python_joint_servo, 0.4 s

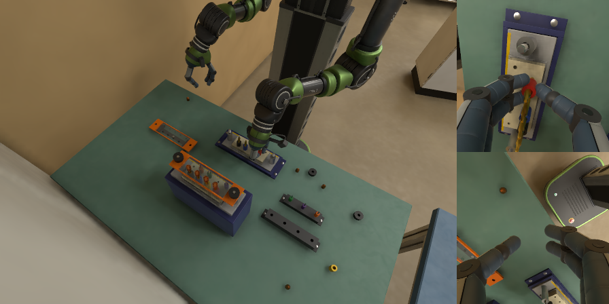R joints -5 -35 142 -23 -75 -144, 296 -242 127, 0 0 -100, -86 51 0, 30, tips 0 -24 146, 12 23 147, -12 23 147. L joints -25 -8 115 -16 -77 -152, 418 90 68, -12 0 -99, 99 7 -12, 5, tips 0 10 145, 12 -12 146, -12 -12 146. Torso joints 731. Base. Camera 825 255 763, -43 -31 -85, -56 83 -2
right.servo_j([-0.095, -0.605, 2.484, -0.402, -1.303, -2.520])
right.gripper.move(0.030)
right.move_thumb(0.000, -0.024, 0.146)
right.move_index(0.012, 0.023, 0.147)
right.move_middle(-0.012, 0.023, 0.147)
left.servo_j([-0.432, -0.143, 2.005, -0.276, -1.348, -2.653])
left.gripper.move(0.005)
left.move_thumb(0.000, 0.010, 0.145)
left.move_index(0.012, -0.012, 0.146)
left.move_middle(-0.012, -0.012, 0.146)
torso.move(0.731)
base.move(0.000, 0.000, 0.000)

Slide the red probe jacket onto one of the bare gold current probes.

right.move_thumb(0.000, -0.024, 0.145)
right.move_middle(-0.012, 0.024, 0.147)
left.servo_j([-0.433, -0.152, 1.977, -0.279, -1.311, -2.641])
left.gripper.move(0.000)
left.move_thumb(0.000, 0.002, 0.141)
left.move_index(0.012, -0.004, 0.143)
left.move_middle(-0.012, -0.004, 0.143)
